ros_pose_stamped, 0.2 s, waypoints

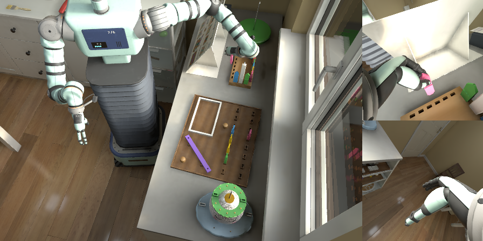R 456 -100 239, 0 0 -100, 100 0 0, 81, tips 13 -10 103, 18 89 104, 3 90 105. L -81 626 136, -47 16 -87, 28 96 3, 3, tips 13 -31 104, 18 -46 105, 3 -46 105. Base. Camera 1124 334 1405, -52 -1 -85, 3 100 -3
right_pose: {position: {x: 0.4556, y: -0.0998, z: 0.2387}, orientation: {x: 0.707, y: 0.707, z: -0.001, w: 0.000}}
right_gripper: {position: 0.0806}
right_thumb: {thumb_x: 0.0127, thumb_y: -0.0104, thumb_z: 0.1033}
right_index: {index_x: 0.0178, index_y: 0.0890, index_z: 0.1043}
right_middle: {middle_x: 0.0034, middle_y: 0.0896, middle_z: 0.1053}
left_pose: {position: {x: -0.0806, y: 0.6256, z: 0.1362}, orientation: {x: -0.132, y: -0.958, z: -0.048, w: 0.251}}
left_gripper: {position: 0.0026}
left_thumb: {thumb_x: 0.0127, thumb_y: -0.0305, thumb_z: 0.1040}
left_index: {index_x: 0.0176, index_y: -0.0459, index_z: 0.1050}
left_middle: {middle_x: 0.0032, middle_y: -0.0456, middle_z: 0.1051}
base: {forward: 0.0000, left: 0.0000, turn_left: 0.000}

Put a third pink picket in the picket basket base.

right_pose: {position: {x: 0.4557, y: -0.0999, z: 0.2385}, orientation: {x: 0.707, y: 0.707, z: -0.001, w: 0.000}}
right_thumb: {thumb_x: 0.0126, thumb_y: -0.0103, thumb_z: 0.1033}
left_pose: {position: {x: -0.1118, y: 0.6498, z: 0.1335}, orientation: {x: -0.142, y: -0.955, z: -0.042, w: 0.256}}
left_gripper: {position: 0.0000}
left_thumb: {thumb_x: 0.0137, thumb_y: -0.0400, thumb_z: 0.1010}
left_index: {index_x: 0.0171, index_y: -0.0401, index_z: 0.1027}
left_middle: {middle_x: 0.0035, middle_y: -0.0421, middle_z: 0.1035}
base: {forward: 0.0001, left: 0.0000, turn_left: 0.000}
